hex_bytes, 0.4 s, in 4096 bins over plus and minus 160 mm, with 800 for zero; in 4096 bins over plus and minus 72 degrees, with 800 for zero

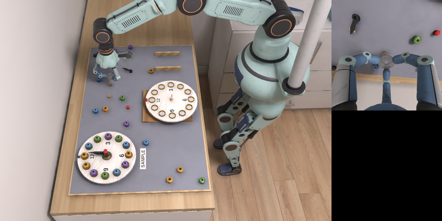R -235 1052 960, -1 100 0, -35 -1 -94, 31, tips 0 -24 132, 20 11 133, -20 11 133. Base. Camera 1126, 0 81 59, 100 0 0

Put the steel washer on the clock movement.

BCD8316947FF807728E32800800800800800800800800800800800800
